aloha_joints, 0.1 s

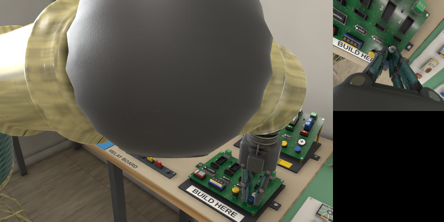R joints 160 69 -1 115 -80 -62 4, 571 -556 53, 1 0 -100, 37 -93 0, 15. Torso joints 615. Base. Camera 55 -838 556, 58 67 -46, 76 -65 0
[2.789, 1.209, -0.013, 1.999, -1.400, -1.084, 0.076, 0.14, 0.615, 0.000, 0.000, 0.000]

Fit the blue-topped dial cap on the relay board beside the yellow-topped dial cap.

[2.793, 1.210, -0.017, 2.000, -1.399, -1.084, 0.074, 0.08, 0.615, 0.000, 0.000, 0.000]
